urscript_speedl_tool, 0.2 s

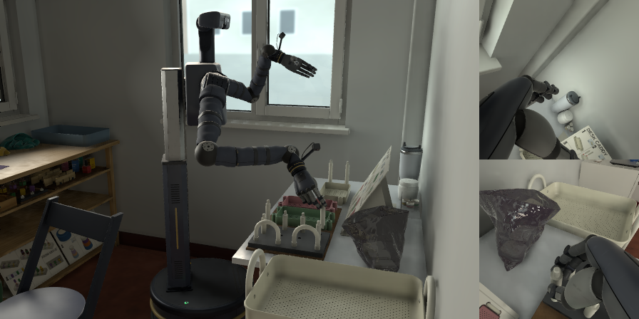R 295 550 1492, 57 82 -8, -14 0 -99, 12, tips 15 35 124, 22 62 124, 4 61 122, -10 40 66, -21 39 59. L 327 107 2204, 48 33 -82, -79 -25 -56, 96, tips 15 12 123, 21 -106 124, 4 -106 125, -13 -107 122, -28 -104 102. Base. Camera 690, 0 25 97, 100 0 0

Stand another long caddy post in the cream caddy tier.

speedl(in_tool([0.085, -0.205, -0.023, 0.29, 0.00, -0.41]), a=5) # right
rq_move(255) # right
set_thumb([0.000, 0.000, 0.000]) # right
set_index([0.000, 0.000, 0.000]) # right
set_middle([0.000, 0.000, 0.000]) # right
set_ring([0.000, 0.000, 0.000]) # right
set_little([0.000, 0.000, 0.000]) # right
speedl(in_tool([0.000, 0.000, 0.000, 0.00, 0.00, 0.00]), a=5) # left
rq_move(0) # left
set_thumb([0.000, 0.000, 0.000]) # left
set_index([0.000, 0.000, 0.000]) # left
set_middle([0.000, 0.000, 0.000]) # left
set_ring([0.000, 0.000, 0.000]) # left
set_little([0.000, 0.000, 0.000]) # left
set_base([0.000, 0.000, 0.00])
